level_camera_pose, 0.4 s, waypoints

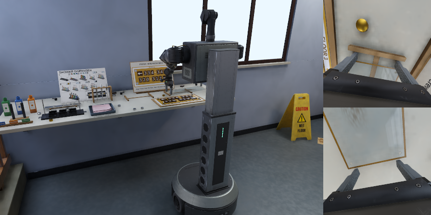R 445 610 2342, 0 100 0, -37 0 93, 105. L 68 628 2192, 0 100 0, -36 0 93, 105. Base. Camera 646, 0 34 94, 100 1 0
R611653835500600500463500593105 L517657798500600500464500593105 B500500500

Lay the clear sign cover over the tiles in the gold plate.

R610654835 L519659799
